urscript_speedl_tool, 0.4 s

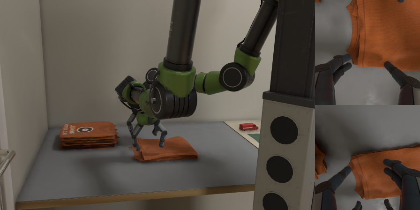R -49 446 1303, 8 100 -4, 99 -8 15, 74, tips 0 -47 146, 12 44 147, -12 46 147. L -24 447 1162, 2 100 8, 98 -4 18, 75, tips 0 47 146, 12 -44 147, -12 -44 146. Base. Camera 1307, 0 24 97, 100 -2 0

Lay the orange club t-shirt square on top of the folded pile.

speedl(in_tool([0.002, -0.016, 0.009, -0.07, 0.02, 0.00]), a=5) # right
rq_move(134) # right
set_thumb([0.000, 0.015, 0.000]) # right
set_index([0.000, -0.013, 0.000]) # right
set_middle([0.000, -0.015, 0.000]) # right
speedl(in_tool([-0.004, -0.014, 0.011, -0.05, -0.02, 0.00]), a=5) # left
rq_move(133) # left
set_thumb([0.000, -0.015, 0.000]) # left
set_index([0.000, 0.011, 0.000]) # left
set_middle([0.000, 0.013, 0.000]) # left
set_base([0.000, 0.000, 0.000])
